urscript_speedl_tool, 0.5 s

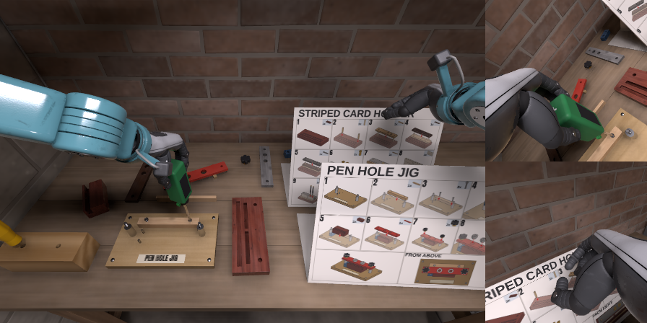R 332 268 435, -45 71 54, 77 0 64, 7, tips 17 31 107, 18 63 108, 6 43 74. L -146 356 316, 0 100 0, -24 0 -97, 35, tips 9 -20 124, 23 -69 125, 5 -71 125. Base. Head 0 45. Camera 1442, 0 70 71, 100 0 0

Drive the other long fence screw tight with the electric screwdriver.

speedl(in_tool([0.000, 0.000, 0.000, 0.00, 0.00, 0.00]), a=5) # right
rq_move(235) # right
set_thumb([0.000, 0.000, 0.000]) # right
set_index([0.000, 0.000, 0.000]) # right
set_middle([0.000, 0.000, 0.000]) # right
speedl(in_tool([-0.002, -0.002, -0.005, 0.01, 0.00, -0.37]), a=5) # left
rq_move(206) # left
set_thumb([0.021, 0.001, 0.000]) # left
set_index([0.000, 0.002, -0.002]) # left
set_middle([-0.002, 0.001, 0.000]) # left
set_base([0.000, 0.000, 0.000])
set_head([0.00, 0.00])
